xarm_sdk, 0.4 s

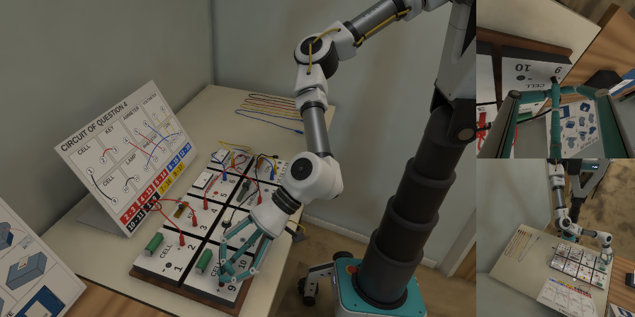R 530 334 78, 59 37 -71, 23 77 59, 11, tips 0 -2 197, 11 8 196, 18 -10 178. Base. Camera 444 753 711, 9 -79 -60, -99 -12 0
arm.set_servo_cartesian([530.0, 334.3, 77.8, 140.3, 21.8, 145.9])
arm.set_gripper_position(55)
arm.move_thumb(0.0, -1.6, 197.2)
arm.move_index(11.3, 7.8, 196.3)
arm.move_middle(18.1, -10.5, 178.2)
base.move(0.0, 0.0, 0.0)

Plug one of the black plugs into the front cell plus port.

arm.set_servo_cartesian([530.3, 335.1, 77.7, 140.9, 21.5, 146.1])
arm.set_gripper_position(0)
arm.move_thumb(0.0, 1.2, 196.7)
arm.move_index(1.1, 1.4, 192.4)
arm.move_middle(17.9, -10.4, 178.4)
base.move(0.1, -0.1, 0.0)
